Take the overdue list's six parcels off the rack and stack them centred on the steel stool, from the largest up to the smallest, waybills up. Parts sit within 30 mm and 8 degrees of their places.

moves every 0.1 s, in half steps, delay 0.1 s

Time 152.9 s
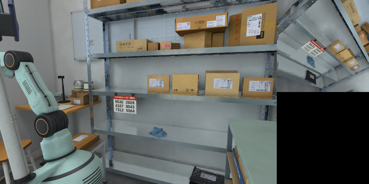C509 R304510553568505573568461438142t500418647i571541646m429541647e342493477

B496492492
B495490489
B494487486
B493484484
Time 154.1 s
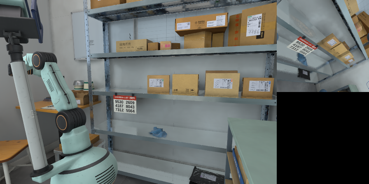C509 R345510581580505559556461427142t500418647i571541646m429541647e368493500

B484468466
B484467464
B483465463
B482463462
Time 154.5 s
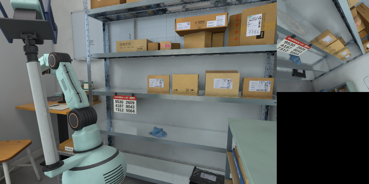C509 R371510594586505550548461421142t500418647i571541646m429541647e386493511

B481462460
B481462459
B481462459
B481461459
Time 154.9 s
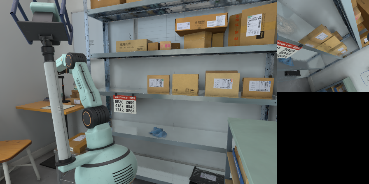C509 R403510605592505539538461416142t500418647i571541646m429541647e407493521

B481461459
B480461459
B480460458
B480460457
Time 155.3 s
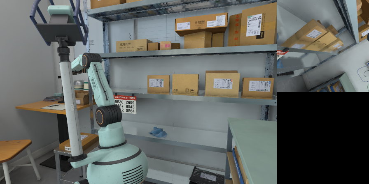C509 R436510613596505527527461412142t500418647i571541646m429541647e430493528

B481461458
B481462460
B481461460
B482462461
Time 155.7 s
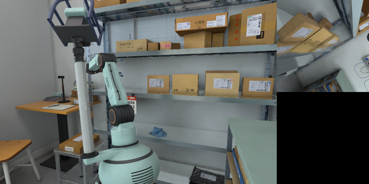C509 R470510616599505515516461409142t500418647i571541646m429541647e453493533

B482463461
B482465462
B483467464
B484467465
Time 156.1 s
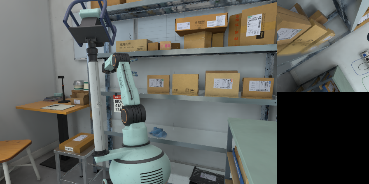C509 R501510615600505504506461408142t500418647i571541646m429541647e475493534

B485468467
B486470469
B486472471
B487474472
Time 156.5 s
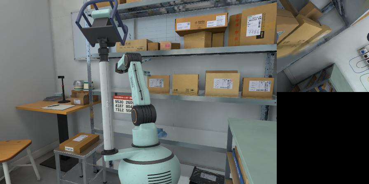C509 R527510612600505495497461408142t500418647i571541646m429541647e494493534

B488476474
B490478476
B491480479
B492482481
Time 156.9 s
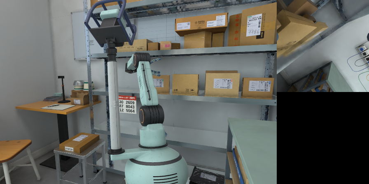C509 R547510607599505487490461409142t500418647i571541646m429541647e507493532

B492484484
B493486486
B495489488
B497492491
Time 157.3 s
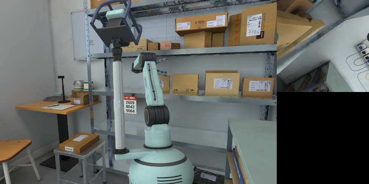C509 R559510604598505483486461409142t500418647i571541646m429541647e516493531

B498494494
B498497497
B501497499
B511494500
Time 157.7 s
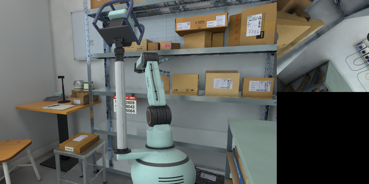C509 R562510603598505482485461409142t500418647i571541646m429541647e518493531

B525487500
B538480500
B546475500
B547474500
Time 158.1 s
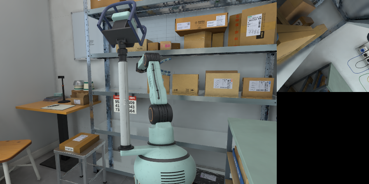C509 R567510618598505482485461409142t500418647i571541646m429541647e524493546

B542476500
B533482500
B519490500
hold
